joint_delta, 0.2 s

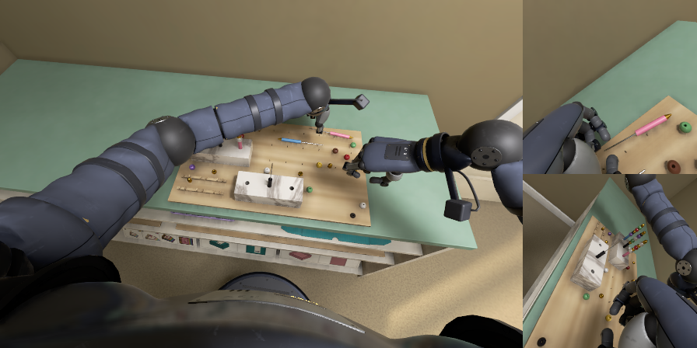R joints 23 58 -26 130 78 -70 -31, 401 -182 151, 16 0 -99, 21 98 3, 10, tips 18 29 106, 18 65 108, 6 44 74, -10 40 66, -22 39 60. L joints 61 3 -73 69 31 -66 62, 621 -102 72, -3 -15 -99, -99 13 1, 10, tips 17 -29 107, 18 -64 108, 6 -44 75, -10 -40 66, -22 -39 60. Torso joints 714. Base. Head 8 60. Camera 116 10 608, 50 7 -86, 14 -99 0

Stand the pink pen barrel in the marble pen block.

R526513511439596450487499t501499500i501500500m500500500r500500500l500500500 L507441469379515585495501t500500500i500500500m500500500r500500500l500500500 T501 B500500500
